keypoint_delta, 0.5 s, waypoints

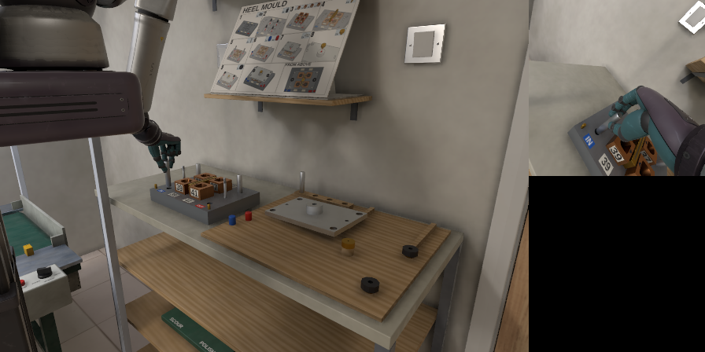R -299 266 988, 7 96 28, 19 -29 94, 8, tips 15 34 124, 25 56 125, 7 57 125, -10 43 56, -22 41 51. Base. Camera 380, 0 29 96, 100 1 0

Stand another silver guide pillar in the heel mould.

R500507498501497509498502495t501520493i498492497m499492496r500499500l500500500 B500500500
